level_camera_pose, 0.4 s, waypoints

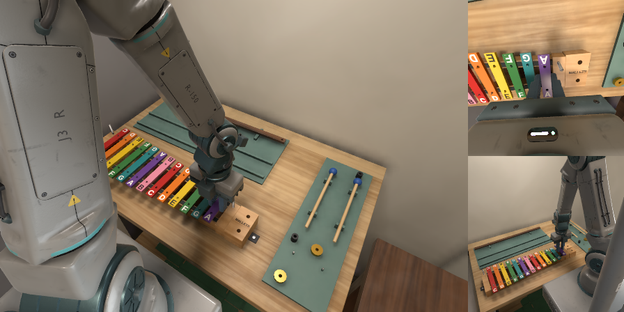R -36 546 352, 0 100 -1, 84 0 -54, 20. Camera 1436, 0 73 68, 100 -1 0
R491637338500600499584500446020

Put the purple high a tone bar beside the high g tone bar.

R491639338500600499584500446014
